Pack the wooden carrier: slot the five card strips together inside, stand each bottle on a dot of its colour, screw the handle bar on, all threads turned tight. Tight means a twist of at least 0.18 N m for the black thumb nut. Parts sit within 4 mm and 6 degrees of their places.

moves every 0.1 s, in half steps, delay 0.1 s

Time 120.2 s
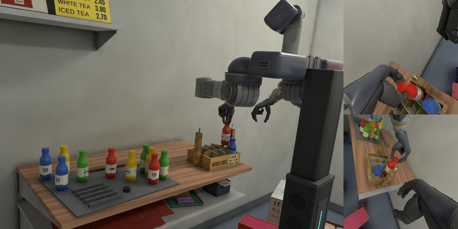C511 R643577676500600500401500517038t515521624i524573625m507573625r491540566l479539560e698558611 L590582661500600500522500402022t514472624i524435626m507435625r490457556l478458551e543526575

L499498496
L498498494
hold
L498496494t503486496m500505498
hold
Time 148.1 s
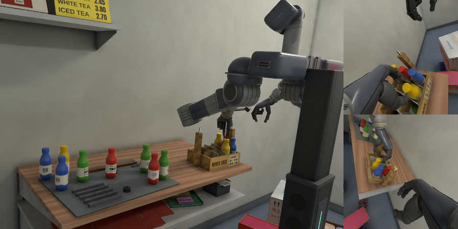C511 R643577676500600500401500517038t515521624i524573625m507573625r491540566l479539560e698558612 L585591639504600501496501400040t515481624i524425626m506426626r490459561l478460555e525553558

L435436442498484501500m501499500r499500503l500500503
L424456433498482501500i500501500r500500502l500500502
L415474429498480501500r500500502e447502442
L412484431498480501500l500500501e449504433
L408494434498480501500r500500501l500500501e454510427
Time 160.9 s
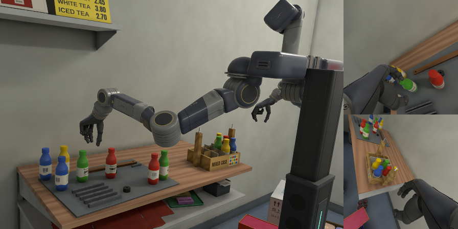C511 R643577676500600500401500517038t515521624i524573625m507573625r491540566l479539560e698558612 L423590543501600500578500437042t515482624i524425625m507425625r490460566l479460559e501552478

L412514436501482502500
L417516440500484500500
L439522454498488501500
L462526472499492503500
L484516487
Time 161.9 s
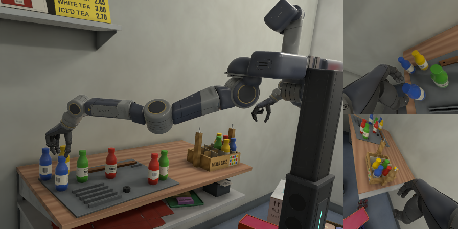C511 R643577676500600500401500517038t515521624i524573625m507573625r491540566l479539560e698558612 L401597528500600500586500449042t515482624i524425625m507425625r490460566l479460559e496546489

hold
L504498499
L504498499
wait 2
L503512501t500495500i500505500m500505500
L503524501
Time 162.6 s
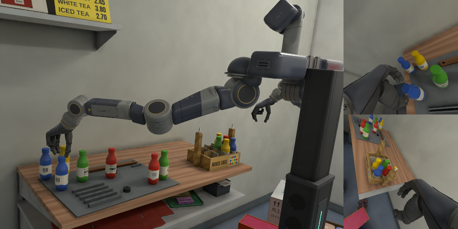C511 R643577676500600500401500517038t515521624i524573625m507573625r491540566l479539560e698558612 L401597528500600500586500449041t515481624i523425625m507425625r490460566l479460559e496546489

L503530501t500495500i500505500m500505500
L502528499t500496500i500505500m500505500
L502518499t500496500i500505500m500505500
L502506499t500496500i500505500m500505500
Lt500499500i500499500m500505500
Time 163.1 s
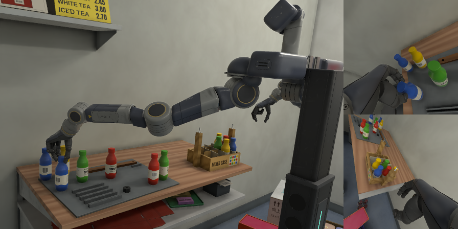C511 R643577676500600500401500517038t515521624i524573625m507573625r491540566l479539560e698558612 L401604528500600500586500449026t515475624i524433626m507434625r490460566l479460559e496548491

Li500501500m500501500
Lt501493499i500504499m500502499r500500499
Lt501488497i499507498m499504498r500500497l500500497
hold
Lm500505498r500500497
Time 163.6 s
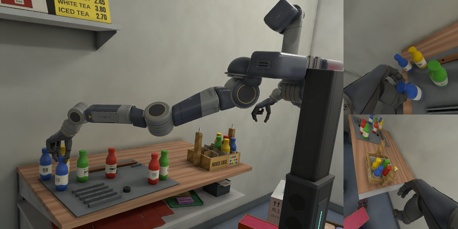C511 R643577676500600500401500517038t515521624i524573625m507573625r491540566l479539560e698558612 L401604528500600500586500449023t515473624i524434625m506435625r490460564l479460557e496548491

L503496498i499507498r500500497l501499498
L503478498m500505498r500500497l501499498
L502454499t501489497r500500497l500499498
L501422502t501488497m500506498r500500497l500500498
L504400502t501486497i499508499l500500498e491458482
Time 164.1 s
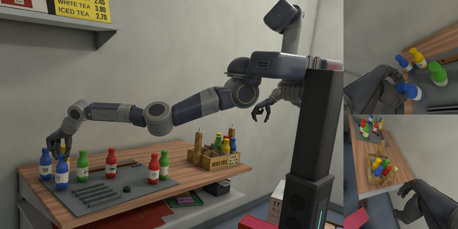C511 R643577676500600500401500517038t515521624i524573625m507573625r491540566l479539560e698558612 L401600528500600500586500449023t515473624i524434625m506436625r490460560l479459554e496547489

L511390509500502500500t502485496i499508498m500507498r500499498l500499498e489452483
L520390523500504500500l500499498e491456489
L532400541500506500500e492466496
L542414556500510500500r499499499e493470500
L552432571500514500500e493476504
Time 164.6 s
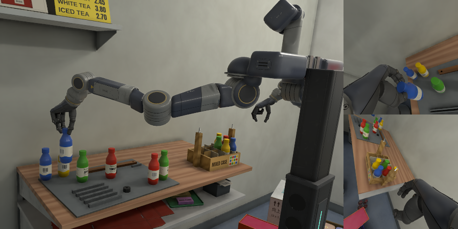C511 R643577676500600500401500517038t515521624i524573625m507573625r491540566l479539560e698558612 L406571535499600500584501446023t515473624i524434625m507436625r490459557l478458551e494536484

L559446578500516500500
L567464583501516497500r500498499
L570474583502516499500
L572484584500516500500
L574492583500516500500e495502522
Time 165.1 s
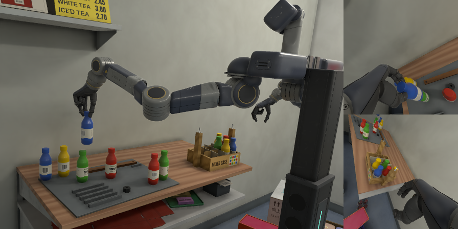C511 R643577676500600500401500517038t515521624i524573625m507573625r491540566l479539560e698558612 L422560557500600500576500435023t515473624i524434625m507436625r490457556l478458551e493535488

L574500583502516499500e495502525
L576504582502518499500e495506529
L579506580500518500500e496510534
L578508578500516500500e497508535
L580508577500516500500e498508540
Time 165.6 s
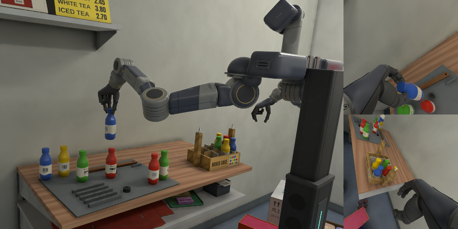C511 R643577676500600500401500517038t515521624i524573625m507573625r491540566l479539560e698558612 L443561580499600500564500423023t515473624i524434625m507436625r490457556l478458551e492537495

L581508576502518499500e498504540
L583510572502518499500
L583508572500518500500
L585508571500516500500
L587508570502516499500e503500551
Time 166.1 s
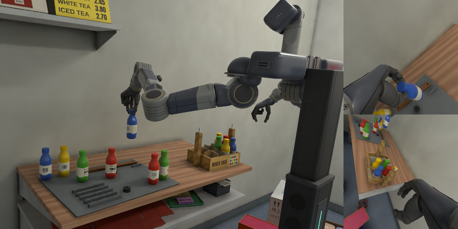C511 R643577676500600500401500517038t515521624i524573625m507573625r491540566l479539560e698558612 L465564601500600500551500414023t515473624i524434625m507436625r490457556l478458551e493539507

L587508567502518499500e504496553
L588508564500518500500
L590508563500516500500
L591510562502516499500
L590510560502518499500e515498559
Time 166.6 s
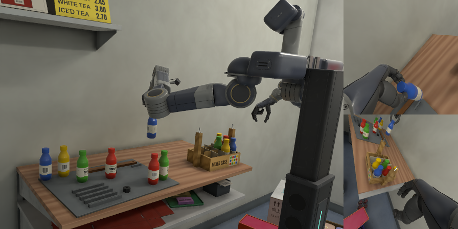C511 R643577676500600500401500517038t515521624i524573625m507573625r491540566l479539560e698558611 L489567620500600500537500407023t515473624i524434625m507436625r490457556l478458551e495540522

L592508559500518500500t500486496e517492558
L592506556500516500500e522494562
L594508555500516500500e527500563
L596510554503518501500e530500564
L596510551503518501500e534498562
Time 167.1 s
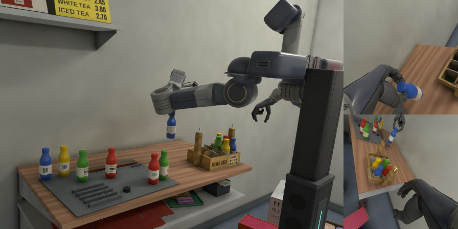C511 R643577676500600500401500517038t515521624i524573625m507573625r491540566l479539560e698558611 L515571637500600500521500402023t514473624i524434625m507436625r490457556l478458551e501538538

L597506549500516500500e539496563
L599506548500516500500e544496562
L599508545502516499500e546498558
L599508545502516499500e550496558
L601508544502516499500t502486496i499508498e556492559
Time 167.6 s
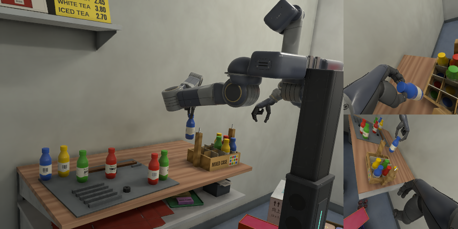C511 R643577676500600500401500517038t515521624i524573625m507573625r491540566l479539560e698558611 L542574651500600500505500400023t514473624i524434625m507436625r490457556l478458551e513537555

L601508541500516500500
L600508539501516502500
L596508537503516501500
L569518524502512499500
L537528509
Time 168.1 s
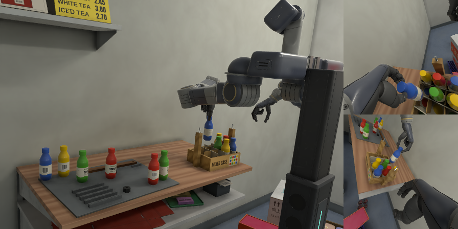C511 R643577676500600500401500517038t515521624i524573625m507573625r491540566l479539560e698558611 L566577662500600500492500400023t514473624i524434625m507436625r490457556l478458551e527536566

L512522499502502499500
L501510497
hold
hold
hold
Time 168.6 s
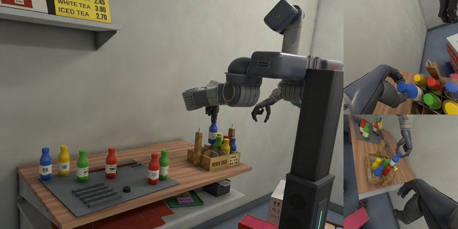C511 R643577676500600500401500517038t515521624i524573625m507573625r491540566l479539560e698558612 L571582664500600500489500401023t515473624i524434626m507436625r490457556l478458551e531539568

hold
hold
L498496494
L497496492
hold
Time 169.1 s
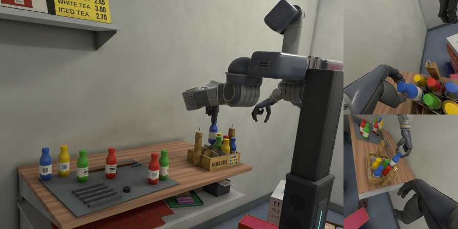C511 R643577676500600500401500517038t515521624i524573625m507573625r491540566l479539560e698558612 L571582663500600500489500401023t515473624i524434626m507436625r490457556l478458551e531539568

hold
hold
L501504497498500501500
L499510498
L499516498
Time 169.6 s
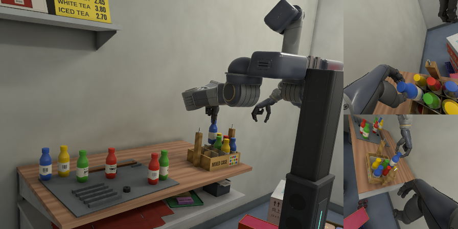C511 R643577676500600500401500517038t515521624i524573625m507573625r491540566l479539560e698558612 L571583663500600500489500401023t515473624i524434626m507436625r490457556l478458551e531539568

L499522496e502506499
L499530496502500499500e501510497
L499538496e504518495
L497544495502500499500e504520495
L498546494
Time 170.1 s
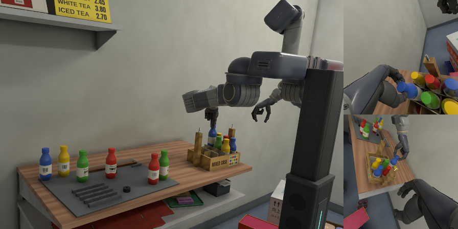C511 R643577676500600500401500517038t515521624i524573625m507573625r491540566l479539560e698558611 L571591663501600500489500401023t515473624i524434626m507436625r490457556l478458551e531543567

L497542495501500497500
L498538497
L498530497502500499500
L499520496
L499508496
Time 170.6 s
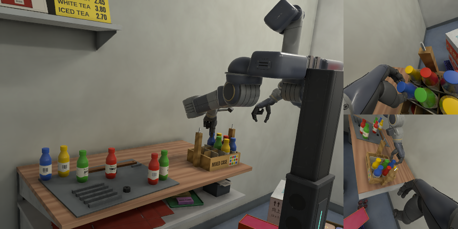C511 R643577676500600500401500517038t515521624i524573625m507573625r491540566l479539560e698558611 L570602663502600501488501401023t515473624i524434626m507436625r490457556l478458551e532548565

Lt503486497m499507497
hold
hold
L501498497
Lt500489497i499507498m500505498
